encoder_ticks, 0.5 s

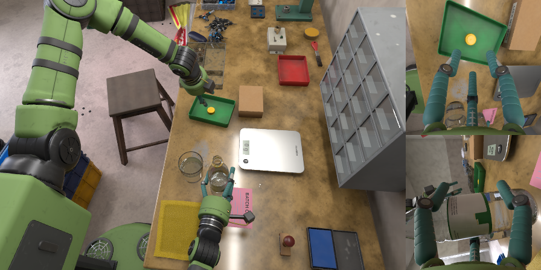R joints 58 -4 -101 72 -99 -8 37, 414 313 796, 16 97 -17, 51 -23 -83, 80. L joints 7 119 -47 109 -94 37 140, 329 594 828, 19 28 -94, 79 53 32, 46. Torso joints 637. Camera 414 13 1507, -10 52 -85, 99 10 -5
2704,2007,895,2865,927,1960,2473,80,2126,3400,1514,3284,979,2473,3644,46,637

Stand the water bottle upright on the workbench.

2730,1987,811,2827,892,1888,2593,76,2126,3400,1514,3284,979,2473,3644,46,638
